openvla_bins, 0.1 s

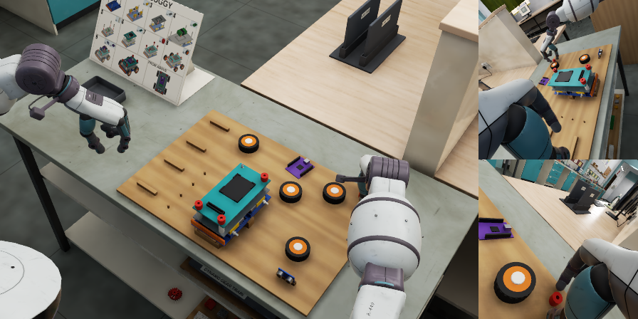R 332 89 1436, 0 64 76, 22 -75 63, 18, tips 21 31 153, 22 85 155, 9 54 92. L -309 -31 1292, -2 68 73, -99 7 -8, 14, tips 21 -34 153, 23 -82 155, 9 -55 93. Base. Camera 1905, 0 -69 -72

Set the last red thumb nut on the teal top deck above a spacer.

128 128 128 128 128 128 30 128 131 128 128 126 128 128 128 128 128 128 128 128 128 128 30 128 128 128 128 128 128 128 128 128 128 128 128
